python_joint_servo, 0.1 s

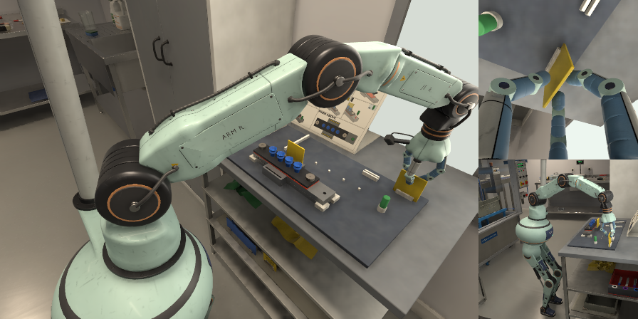R joints 23 53 52 6 62 -25, 632 -257 91, 11 0 -99, 99 0 11, 23, tips 0 -20 147, 17 9 147, -17 10 147. Torso joints 282. Base. Camera -92 -391 597, 48 62 -62, 78 -62 -2
arm.servo_j([0.396, 0.921, 0.911, 0.103, 1.084, -0.430])
arm.gripper.move(0.023)
arm.move_thumb(0.000, -0.020, 0.147)
arm.move_index(0.017, 0.009, 0.147)
arm.move_middle(-0.017, 0.010, 0.147)
torso.move(0.282)
base.move(0.000, 0.000, 0.000)

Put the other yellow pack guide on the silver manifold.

arm.servo_j([0.395, 0.923, 0.912, 0.103, 1.080, -0.430])
arm.move_middle(-0.016, 0.009, 0.146)
